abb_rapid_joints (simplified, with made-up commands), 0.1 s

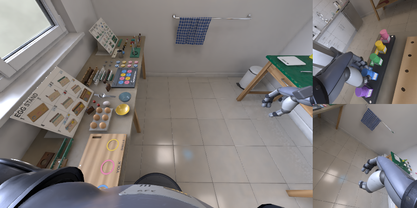R joints 79 94 -72 128 73 -65 39, 439 -380 1161, 0 0 -100, 100 0 0, 29, tips 15 25 124, 23 69 125, 6 69 125, -10 40 66, -22 39 59. L joints -14 77 -111 129 -32 -25 -10, -165 236 873, -1 1 -100, 53 85 0, 18, tips 15 -30 124, 23 -61 125, 6 -65 125, -10 -43 56, -22 -41 51. Torso joints 819. Base. Head 9 53. Camera 124 12 1523, 60 9 -79, 15 -99 0
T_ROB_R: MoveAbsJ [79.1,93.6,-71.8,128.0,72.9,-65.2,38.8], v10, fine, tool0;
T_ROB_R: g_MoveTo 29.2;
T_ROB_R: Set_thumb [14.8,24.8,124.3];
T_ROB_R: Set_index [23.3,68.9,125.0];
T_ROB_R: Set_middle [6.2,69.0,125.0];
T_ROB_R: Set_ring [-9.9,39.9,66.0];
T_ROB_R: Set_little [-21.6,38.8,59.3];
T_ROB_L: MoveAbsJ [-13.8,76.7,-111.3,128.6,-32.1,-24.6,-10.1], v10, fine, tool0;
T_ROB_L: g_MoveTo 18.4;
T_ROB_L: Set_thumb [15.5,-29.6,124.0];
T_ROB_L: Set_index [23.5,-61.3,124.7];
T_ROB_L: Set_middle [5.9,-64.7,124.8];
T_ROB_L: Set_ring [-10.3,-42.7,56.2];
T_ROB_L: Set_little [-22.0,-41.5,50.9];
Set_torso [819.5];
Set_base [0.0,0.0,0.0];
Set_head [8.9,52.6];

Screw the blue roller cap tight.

T_ROB_R: MoveAbsJ [79.1,93.5,-71.8,127.9,73.0,-65.3,38.7], v10, fine, tool0;
T_ROB_R: g_MoveTo 29.1;
T_ROB_R: Set_thumb [14.6,24.8,124.3];
T_ROB_R: Set_index [23.4,68.7,124.9];
T_ROB_R: Set_middle [6.2,69.1,124.9];
T_ROB_R: Set_ring [-9.9,40.0,65.6];
T_ROB_R: Set_little [-21.5,38.8,59.3];
T_ROB_L: MoveAbsJ [-1.4,72.7,-121.6,131.8,-9.4,-34.4,-38.8], v500, fine, tool0;
T_ROB_L: g_MoveTo 3.8;
T_ROB_L: Set_thumb [15.3,-49.8,117.7];
T_ROB_L: Set_index [22.4,-53.5,122.3];
T_ROB_L: Set_middle [5.8,-54.9,120.9];
T_ROB_L: Set_ring [-10.5,-43.0,56.1];
T_ROB_L: Set_little [-21.4,-41.2,51.1];
Set_base [-0.1,0.0,0.0];
